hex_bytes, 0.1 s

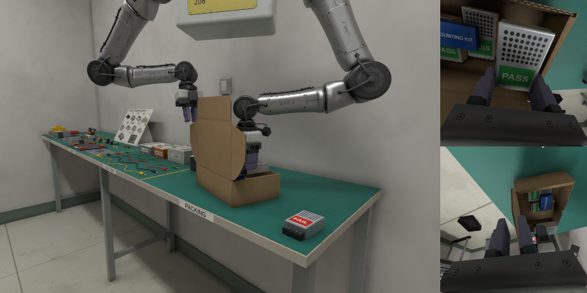R -109 46 931, 10 97 -20, 87 1 49, 17. L 79 178 758, 0 100 0, 49 0 -87, 56. Base. Camera 292, 0 16 99, 100 0 0

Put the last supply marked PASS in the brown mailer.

800800800800800800D228037FB8BD800800800873800800800
